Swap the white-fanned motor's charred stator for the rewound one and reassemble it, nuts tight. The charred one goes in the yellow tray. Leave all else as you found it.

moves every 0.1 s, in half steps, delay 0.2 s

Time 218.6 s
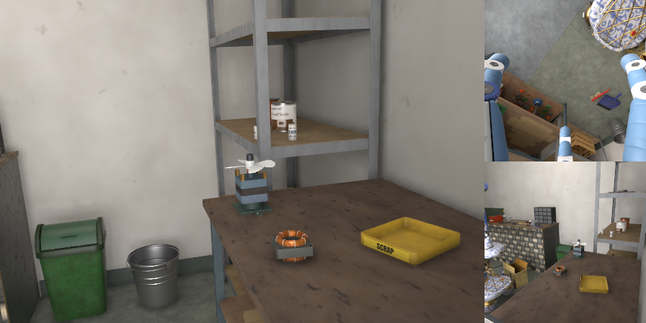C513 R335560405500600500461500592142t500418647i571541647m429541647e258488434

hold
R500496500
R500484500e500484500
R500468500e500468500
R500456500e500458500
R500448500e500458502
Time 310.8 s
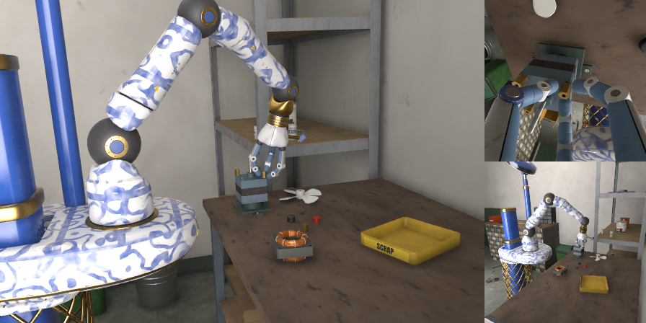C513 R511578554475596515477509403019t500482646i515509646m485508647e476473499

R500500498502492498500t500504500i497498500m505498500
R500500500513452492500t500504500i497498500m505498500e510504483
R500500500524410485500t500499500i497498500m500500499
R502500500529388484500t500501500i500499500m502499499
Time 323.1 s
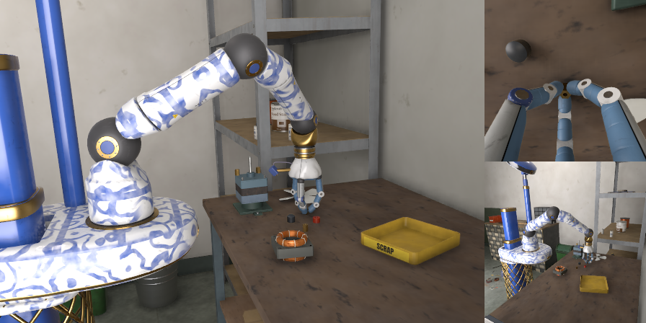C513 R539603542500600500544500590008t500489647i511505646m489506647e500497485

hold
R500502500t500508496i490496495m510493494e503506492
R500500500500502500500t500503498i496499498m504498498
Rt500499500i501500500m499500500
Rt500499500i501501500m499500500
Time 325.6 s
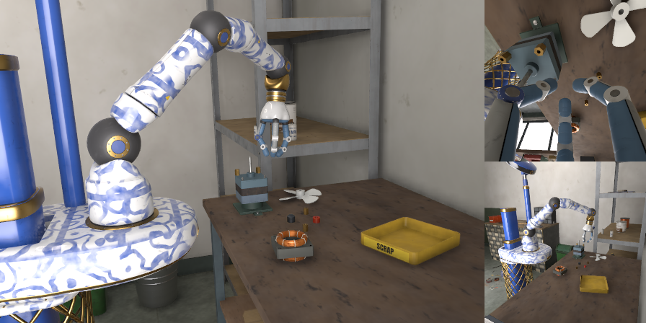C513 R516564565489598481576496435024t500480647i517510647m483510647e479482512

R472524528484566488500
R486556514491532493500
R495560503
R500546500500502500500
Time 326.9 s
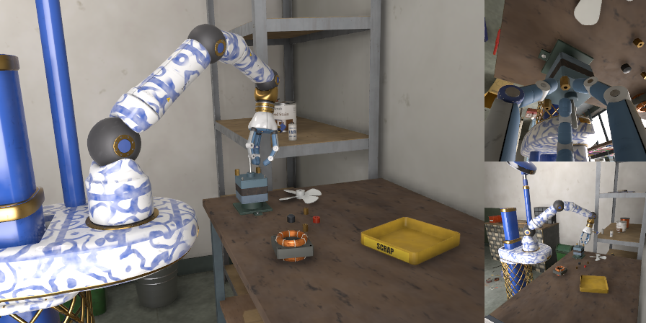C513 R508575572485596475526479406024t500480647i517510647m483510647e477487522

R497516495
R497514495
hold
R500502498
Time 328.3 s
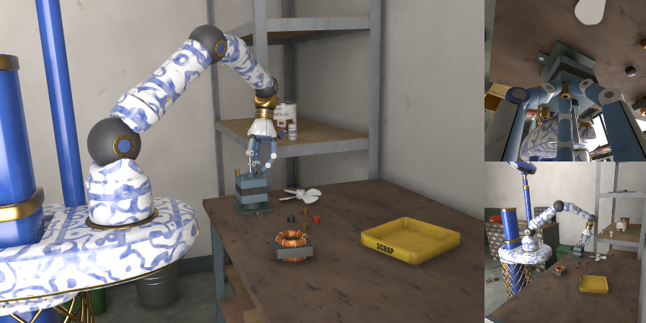C513 R507579571485596475525479406010t500487647i511507647m488507648e478488522

R500500498513410524500t500511493i486491490m518490490
R500498500516388529500i485491490m518490490
R500498500518384531500t500513493i484491490m519491489
R500498500520384531500t500515492i483490489m521490487e527514480
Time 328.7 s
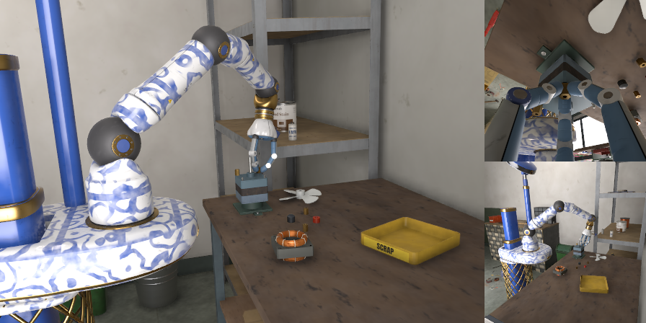C513 R507579571485596475565490424008t500488646i510506646m488506647e481489520

R500498500518384531500t500516491i482489488m521490486
R500498500517384533500
R500498500517384533500i483489489
R500498500517384533500e527520484
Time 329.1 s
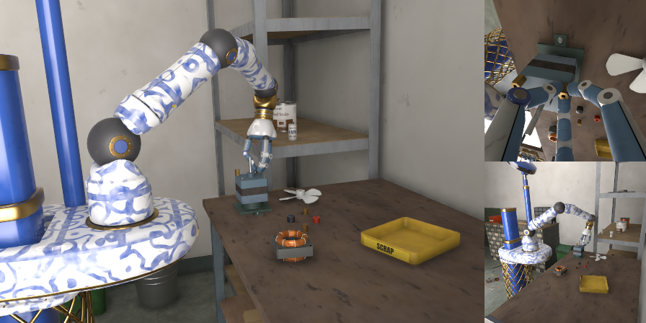C513 R507579571486596475599515499007t500488646i509506645m488504646e486492516

R500498500518382531500i484489489m521492488
R500498500518384531500
R500498500517384533500e522524487
R500498500516384533500
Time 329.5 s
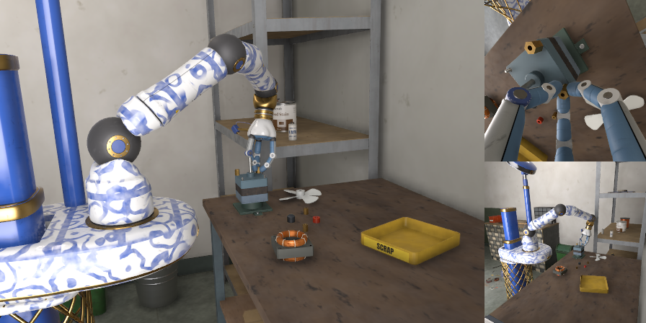C513 R507579571486596475560528575007t500487647i509506645m489504646e490495513

R500498500517382533500i483488488m520493489
R498500500517384533500e522528487
R498500500518384531500t500517490m518493490
R500500498518382531500
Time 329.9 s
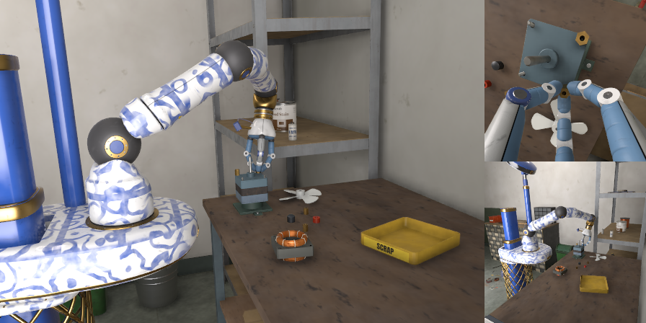C513 R507579571485596475476521595007t500487647i510506646m490504645e495500510

R500500498516382531500i481487486e519530493
R500500498516384533500
R500500498516384533500i480486485
R500498498518384531500
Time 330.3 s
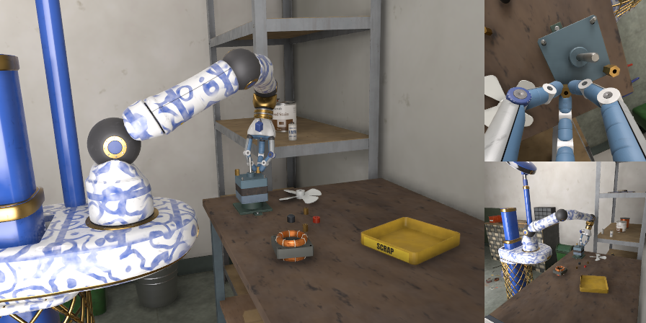C513 R507579571486596475410498544007t500489646i511506647m491506645e499506508

R500500498518384531500e515528494
R500500498517382533500
R500500498516390531500t500514493i479485484m518489488
R500500498510430518500
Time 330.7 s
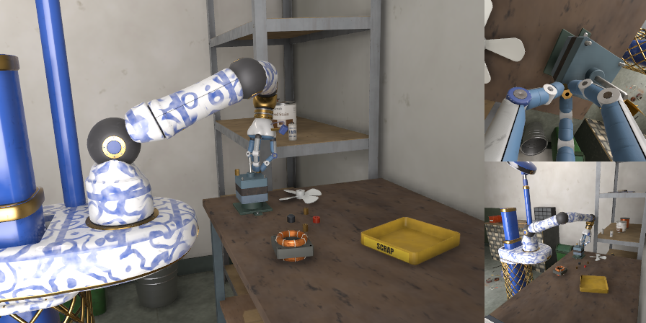C513 R507579571485596476411476461007t500490645i511506647m490507646e502511506

R500500498503474507500
hold
hold
Rt500510495i484489489m515492491
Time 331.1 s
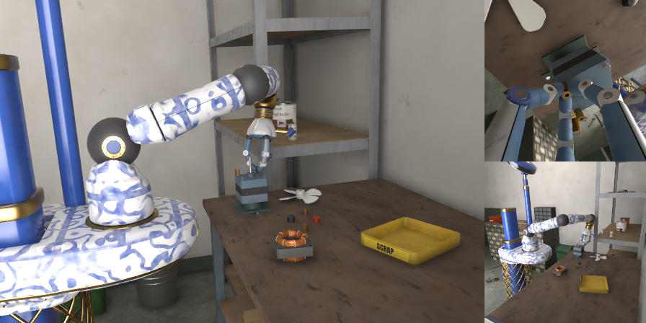C513 R507579571485596475438472427007t500490645i511506647m489506647e502513506

R500500498498504500500t500503499i494496497m505497498
Rt500499500i501500500m499500500
R500500498498510498500t500499500i501500500m499501500
R500500498492548487500t500498499i502501499m499501499e498496500
R500500500485588476500t500498499i502501499m499501499
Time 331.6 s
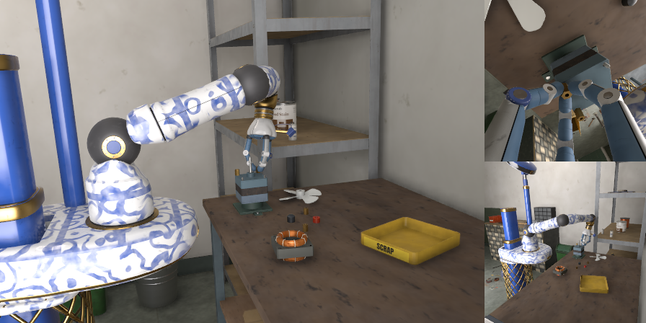C513 R507578571485596475437471428010t500488646i512507647m488507648e502513506

R498500500484608471500t500495500i505503500m496502499
R498500500484614469500t500494501i504502500m496502499e489476505
R498498500482614469500i503502500
R500498502482614469500t500498501m498501500
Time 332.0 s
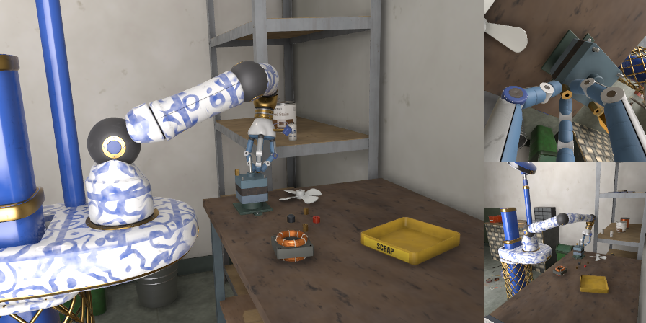C513 R507579571485596475404480482017t500484645i515509647m486509647e500509507

R500498500482614469500e487476508
R500500500484614469500m500499500
R500500500484612469500
R500500502484614469500
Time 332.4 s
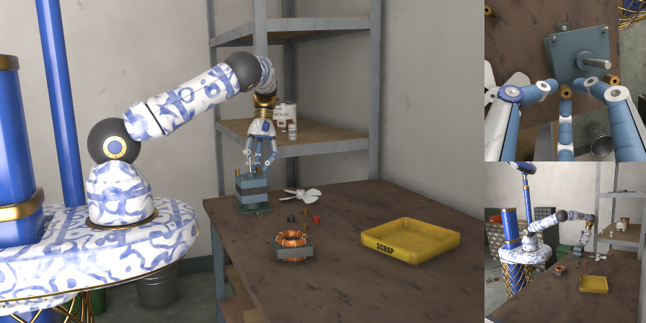C513 R507579571485596475421504561023t500481646i517510646m483510646e497503509

R500500500482614469500e482480510
R500498500482614471500
R500498500484614471500
R500500500484612469500
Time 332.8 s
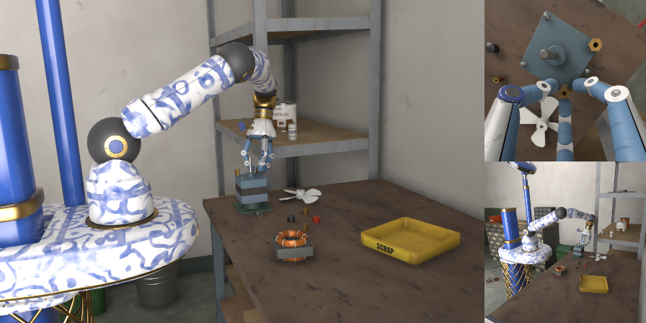C513 R507579571485596474495525597023t500481646i517510647m483509646e493499511

R500500500482612469500e480482511
R500498500482614469500
R500500500482614469500
R500500500482614469500
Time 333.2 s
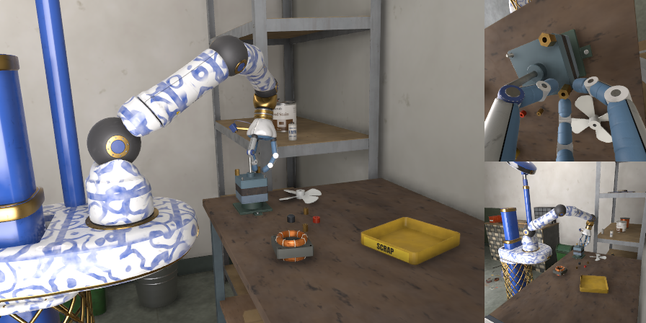C513 R507579571485596475572528564023t500481646i517510647m483509646e489494514

R500500500484614469500e482486512
R502498500484612469500
R500498498482612471500
R500498500482612469500
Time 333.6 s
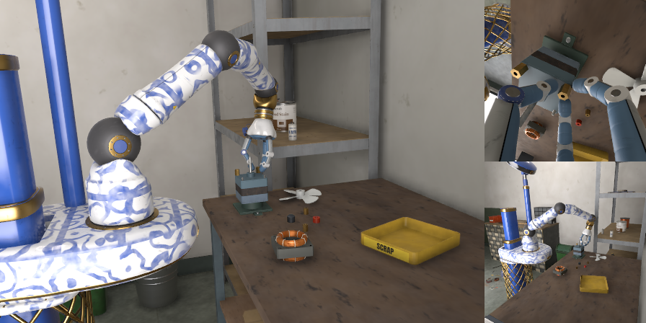C513 R507579571485596475598512485023t500481646i517510647m483509646e484491517

R500500500482612469500
R500500498484606471500e482490512
R500500498490568482500
R500500498497526493500
